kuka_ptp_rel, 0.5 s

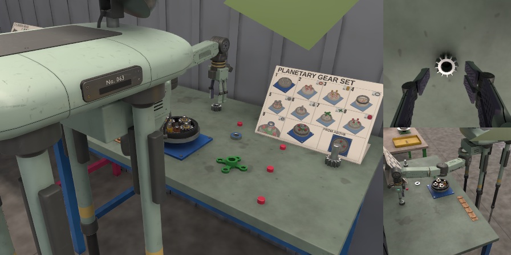R joints -37 101 91 43 82 98 9, 887 179 66, 0 0 -100, -27 -96 0, 60. Torso joints 620. Base. Camera -328 -575 600, 72 54 -44, 60 -80 1

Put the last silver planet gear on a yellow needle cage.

PTP_REL {A1 -0.05, A2 -0.59, A3 0.14, A4 0.22, A5 0.30, A6 -0.52, A7 4.15}
